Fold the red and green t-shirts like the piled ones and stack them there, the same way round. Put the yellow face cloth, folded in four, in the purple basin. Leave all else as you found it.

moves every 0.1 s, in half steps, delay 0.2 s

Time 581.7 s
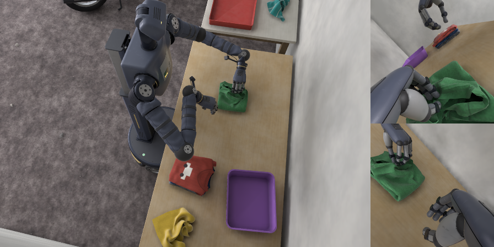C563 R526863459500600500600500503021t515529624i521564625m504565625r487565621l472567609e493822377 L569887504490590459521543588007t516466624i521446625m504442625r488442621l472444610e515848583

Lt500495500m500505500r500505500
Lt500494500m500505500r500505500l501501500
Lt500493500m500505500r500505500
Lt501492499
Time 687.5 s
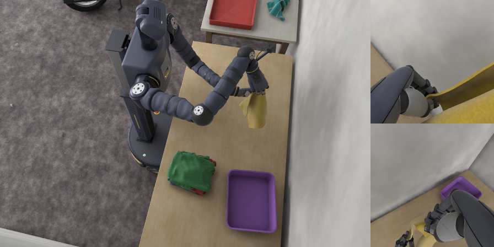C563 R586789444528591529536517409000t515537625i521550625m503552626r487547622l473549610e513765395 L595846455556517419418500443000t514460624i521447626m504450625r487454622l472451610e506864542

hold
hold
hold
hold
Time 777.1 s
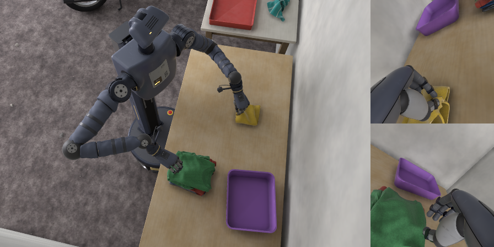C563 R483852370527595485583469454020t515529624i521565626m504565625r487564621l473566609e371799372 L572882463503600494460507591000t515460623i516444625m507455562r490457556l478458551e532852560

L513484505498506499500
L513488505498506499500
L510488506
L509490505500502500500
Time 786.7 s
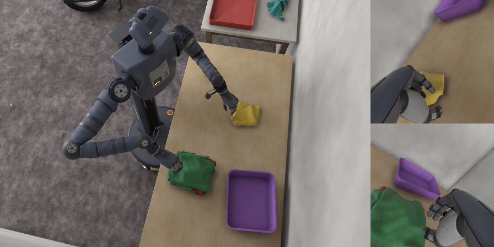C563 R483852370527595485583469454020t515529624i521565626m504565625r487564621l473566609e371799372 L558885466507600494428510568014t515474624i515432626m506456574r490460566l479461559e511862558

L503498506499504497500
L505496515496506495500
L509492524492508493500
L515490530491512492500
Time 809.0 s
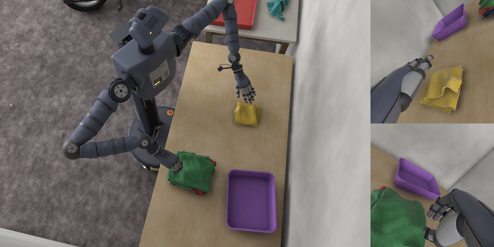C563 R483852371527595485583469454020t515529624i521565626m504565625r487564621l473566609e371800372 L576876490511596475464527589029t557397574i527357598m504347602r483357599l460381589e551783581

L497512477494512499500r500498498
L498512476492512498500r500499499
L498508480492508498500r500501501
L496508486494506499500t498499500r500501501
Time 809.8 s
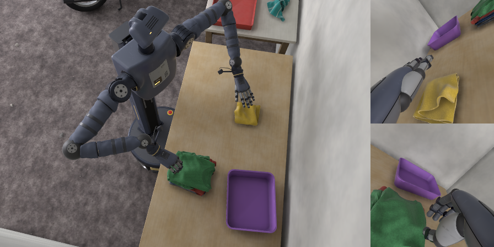C563 R483852370527595485583469454020t515529624i521565626m504565625r487564621l473566609e371799372 L575879483510594466474535590029t556396574i527356597m504347602r482355597l460377585e549796583

Re502492501 L500510484492512498500r500499500e506512485
L496518484493514500500t499500500e512510484
Re502490501 L499522478491516499500t499500500
L493542477492520502500t499500500
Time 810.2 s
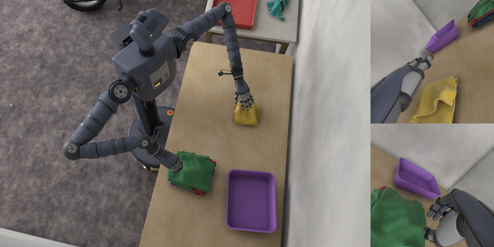C563 R483852371527595485583469454020t515529624i521565626m504565625r487565621l473566609e371800372 L575882480510592463479538590030t557397574i527356597m504347602r482355597l460377585e550801582

L496534479493518500500r500500499
L498528483491514499500
L496532486493514500500r500500499
L499534490494514499500
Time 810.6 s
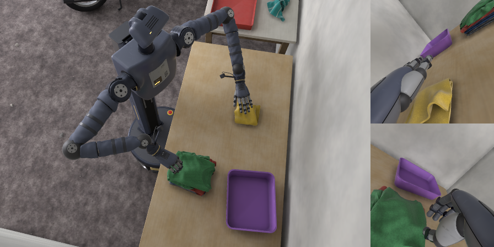C563 R483852371527595485583469454020t515529624i521565626m504565625r487565621l473566609e371799372 L575886476505590457489543590030t556396574i527356597m504347602r482355598l460377585e553806577

L501534491494512499500r500500501
L500532493496508500500
L500524496497506501500
L498516499497506501500
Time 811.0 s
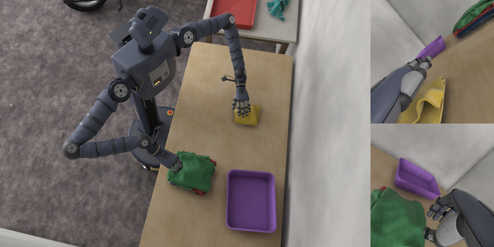C563 R483852371527595485583469454020t515529624i521565626m504565625r487565621l473566609e371799372 L574894472500587451500549587029t556396574i527356597m504347602r482355597l460377585e555812572

L500508500r500500499
L500504500r500501500
hold
hold
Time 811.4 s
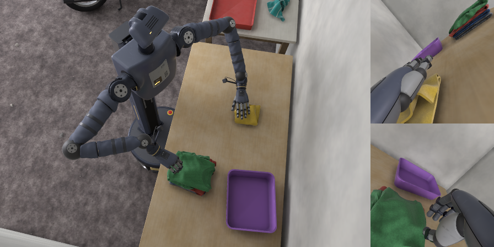C563 R483852370527595485583469454020t515529624i521565626m504565625r487565621l473566609e371799372 L574898472498586450503550586029t556396574i527356597m504347602r482355598l460377585e555816569

L500502500r500499500
L499506502
L501510503
L502512501r500500499
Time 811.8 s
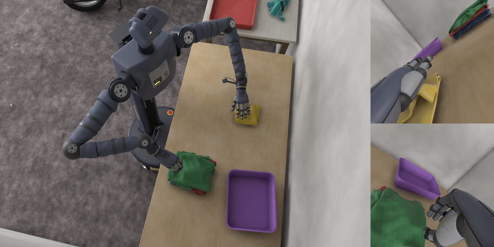C563 R483852370527595485583469454020t515529624i521565626m504565625r487565621l473566609e371799372 L574898472498586450503550586029t556396574i527356597m504347602r482355597l460377585e555816569

L502514501r500499498
L499516502501500498500
L501518503r500499498
L501518503r500498497
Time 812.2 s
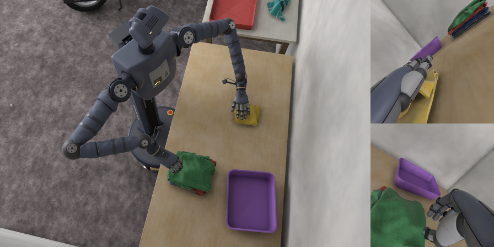C563 R483852370527595485583469454020t515529624i521565626m504565625r487565621l473566609e371799372 L574901472498586450503550586029t556396574i527356597m504347602r483356599l460377585e555817569

L501516503500498500500
L501514503r500497497
L500510500
L500506500r499497497
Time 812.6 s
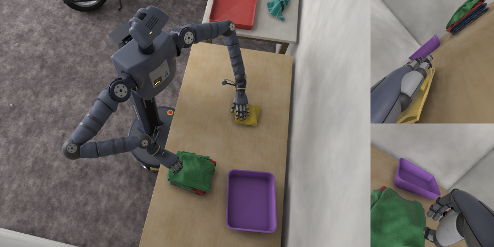C563 R483852370527595485583469454020t515529624i521565626m504565625r487565621l473566609e371799372 L574905473499587450502550587029t556396574i527356597m504347602r483357600l460377585e555820568

Lr499498497
hold
hold
L500502500r500499498
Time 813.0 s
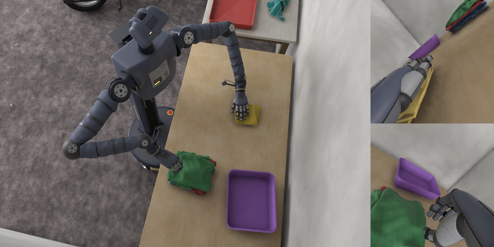C563 R483852370527595485583469454020t515529624i521565626m504565625r487565621l473566609e371799372 L574906473499587450502550587029t556396574i527356597m504347602r482355598l460377585e555821567

L500508500r500499498
L500512500r500499498
L500512500
L498510499
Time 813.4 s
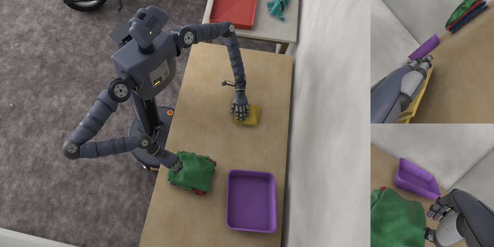C563 R483852370527595485583469454020t515529624i521565626m504565625r487565621l473566609e371799372 L574907473499587450502550587029t556396574i527356597m504347602r482357600l460377585e554821567

L498510499
L500510500
L500510500
L500510500r500497496
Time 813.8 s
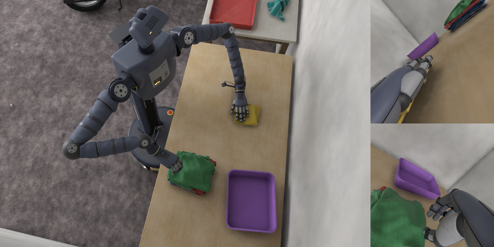C563 R483852370527595485583469454020t515529624i521565626m504565625r487565621l473566609e371799372 L574910473499587450502550587029t556396574i527356597m504347602r482358601l460377585e554823566

L500512500r500497495
L500510500r500496495
L500508500r500497494
L500508500i500501501r500497495
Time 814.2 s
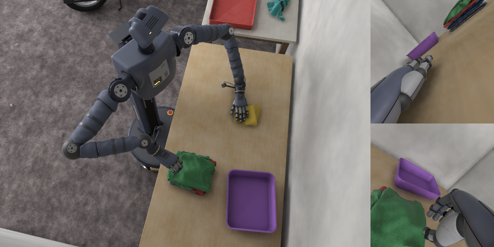C563 R483852371527595485583469454020t515529624i521565626m504565625r487565621l473566609e371799372 L574911473499586449503551586030t556396574i527356596m504347602r482356599l460377585e554825565

Lr500497495
L500506500r500498494
Lr499497493l500501501
Lm501500500r499498494
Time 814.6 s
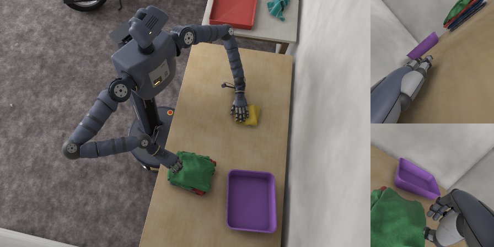C563 R483852371527595485583469454020t515529624i521565626m504565625r487565621l473566609e371799372 L574912472500586449503551586030t556396574i527356596m504347602r483353596l460376584e554825565

Lr500501502l501502501
Li500502502r500502505
Ll501502502
Li499502502r500503505
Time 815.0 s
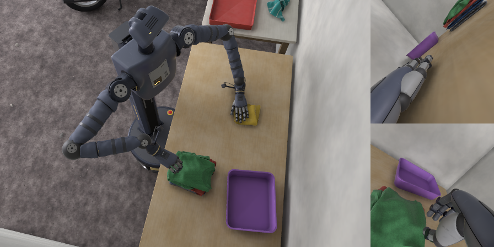C563 R483852371527595485583469454020t515529624i521565626m504565625r487565621l473566609e371799372 L574912472499586449503551586030t556396574i527356596m505347601r482351591l460377584e554826565

Lm500500501l500502503
L500498500500500500500r501503503
L499496502502500501500r501503503
L499490502i500501502
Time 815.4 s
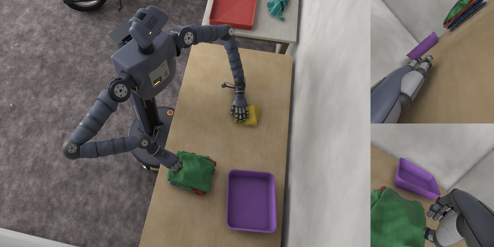C563 R483852371527595485583469454020t515529624i521565626m504565625r487565621l473566609e371799372 L574912472499586449503551586030t556396574i527357596m505346601r482354596l460377585e554826565

L499480502503500502500l500500501
L499470502503500502500i500500501
L499462502i500499499m500500499r500499499l500499499
L500460500502502501500
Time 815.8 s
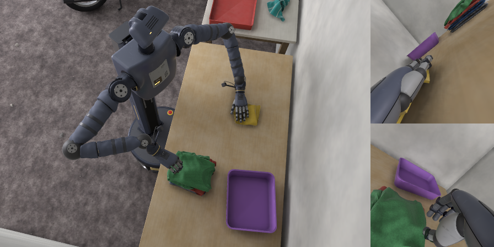C563 R483852370527595485583469454020t515529624i521565626m504565625r487565621l473566609e371799372 L574909473499587450502550587029t556396574i526358598m505347602r483356599l460378586e554823566

L502460501503502499500l500500499
L502460501504500500500i500500499l500501500
L501460503i500500499l500501500
L501462505504500500500i500501500l500497496
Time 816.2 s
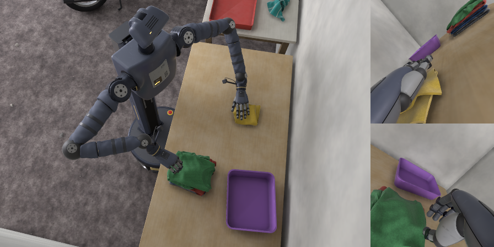C563 R483852370527595485583469454020t515529624i521565626m504565625r487565621l473566609e371799372 L574900473499588452503548588029t556396574i526358599m505347602r483355598l460379588e555817569

L501462505507500500500i501497496
L503460506509500501500l499496495
L504460509512500500500l499497496
L504464509512500500500
